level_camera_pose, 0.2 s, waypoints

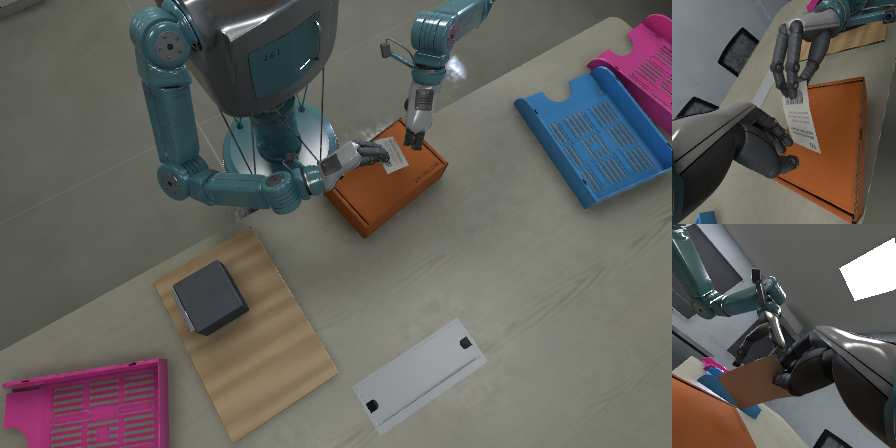R 94 806 439, 84 47 28, 44 -88 15, 0, tips 15 42 123, 22 52 125, 3 50 126. L 163 827 504, 0 100 8, 3 -8 100, 16, tips 15 -32 124, 21 -62 125, 4 -62 125. Base. Camera 1744, 0 94 33, 100 0 0
R524702360584547528544412515000t500500500i500500500m500500500 L541707376500600508503492600016t500500500i500500500m500500500 B500500500

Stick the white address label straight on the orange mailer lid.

R523702359584547529544412515000t499521490i498486493m502488493 B494507514
